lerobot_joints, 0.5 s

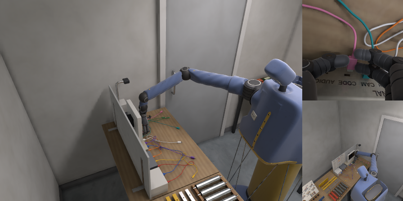R joints 87 53 -104 75 -66 8 1, 867 -502 40, 8 15 -99, -39 91 10, 8, tips 0 -17 160, 15 11 160, -15 15 161. Torso joints 742. Base. Camera 1004 971 1389, -12 -82 -56, -99 17 -3
{"j1.pos": 86.7, "j2.pos": 52.7, "j3.pos": -103.5, "j4.pos": 75.4, "j5.pos": -66.4, "j6.pos": 7.7, "j7.pos": 0.9, "grip.pos": 5, "thumb_x.pos": 0.0, "thumb_y.pos": -17.4, "thumb_z.pos": 159.7, "index_x.pos": 15.2, "index_y.pos": 11.3, "index_z.pos": 159.8, "middle_x.pos": -15.2, "middle_y.pos": 15.0, "middle_z.pos": 161.0, "t1.pos": 742.0, "forward.pos": 0.0, "left.pos": 0.0, "turn_left.pos": 0.0}

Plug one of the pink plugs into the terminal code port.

{"j1.pos": 86.1, "j2.pos": 51.1, "j3.pos": -103.1, "j4.pos": 71.0, "j5.pos": -66.7, "j6.pos": 11.4, "j7.pos": -0.9, "grip.pos": 0, "thumb_x.pos": 0.0, "thumb_y.pos": -0.2, "thumb_z.pos": 148.5, "index_x.pos": 15.2, "index_y.pos": -1.5, "index_z.pos": 152.1, "middle_x.pos": -15.2, "middle_y.pos": -1.8, "middle_z.pos": 152.3, "t1.pos": 742.0, "forward.pos": 0.1, "left.pos": 0.2, "turn_left.pos": 0.0}
